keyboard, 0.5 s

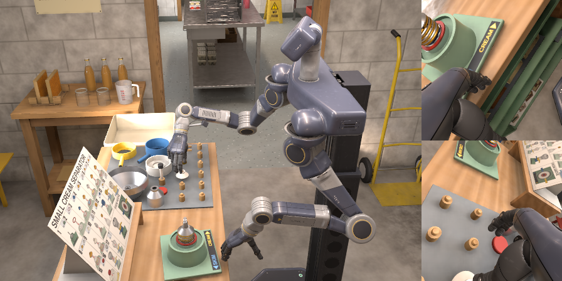R -146 984 1539, 0 100 -2, -24 -2 -97, 72, tips 15 3 125, 24 90 126, 6 90 125, -10 40 66, -21 39 59. L 93 1055 1069, 23 97 -6, 90 -23 -37, 96, tips 15 12 123, 21 -106 124, 4 -106 125, -13 -107 122, -28 -104 102. Base. Camera 1093, -1 49 87, 100 2 0

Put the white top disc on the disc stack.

R> a4 f66 w45
